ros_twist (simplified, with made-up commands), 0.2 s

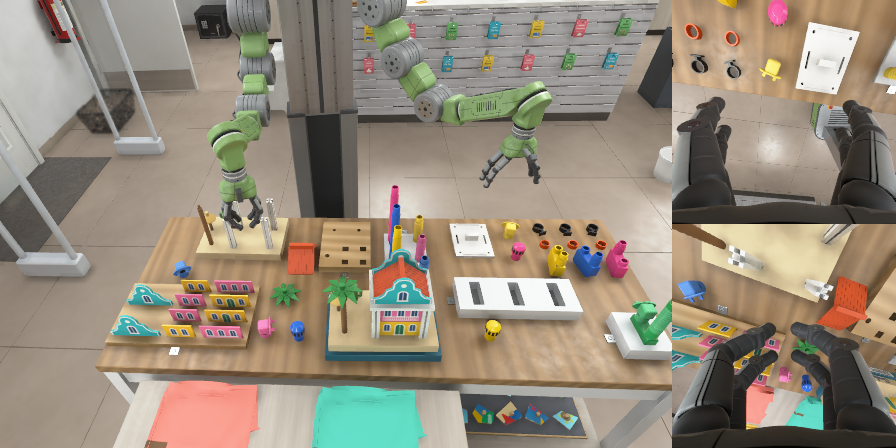R 558 -244 202, 3 -2 -100, -21 98 -2, 16, tips 18 -16 147, 18 15 147, -18 16 147, -18 -16 146. L 464 536 203, 0 0 -100, 0 -100 0, 126, tips 18 74 147, 18 -74 147, -18 -74 147, -18 74 147. Base. Camera 1452 -23 986, -73 2 -68, 7 100 -4

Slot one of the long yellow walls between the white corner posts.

right_twist: {linear: {x: 0.001, y: 0.005, z: 0.001}, angular: {x: 0.00, y: 0.00, z: 0.00}}
right_gripper: {position: 0.016}
right_thumb: {thumb_x: 0.000, thumb_y: 0.000, thumb_z: 0.000}
right_index: {index_x: 0.000, index_y: 0.000, index_z: 0.000}
right_middle: {middle_x: 0.000, middle_y: 0.000, middle_z: 0.000}
right_ring: {ring_x: 0.000, ring_y: 0.000, ring_z: 0.000}
left_twist: {linear: {x: -0.001, y: 0.004, z: -0.001}, angular: {x: 0.00, y: 0.00, z: 0.00}}
left_gripper: {position: 0.126}
left_thumb: {thumb_x: 0.000, thumb_y: 0.000, thumb_z: 0.000}
left_index: {index_x: 0.000, index_y: 0.000, index_z: 0.000}
left_middle: {middle_x: 0.000, middle_y: 0.000, middle_z: 0.000}
left_ring: {ring_x: 0.000, ring_y: 0.000, ring_z: 0.000}
cmd_vel: {linear: {x: 0.042, y: -0.272}, angular: {z: 0.36}}
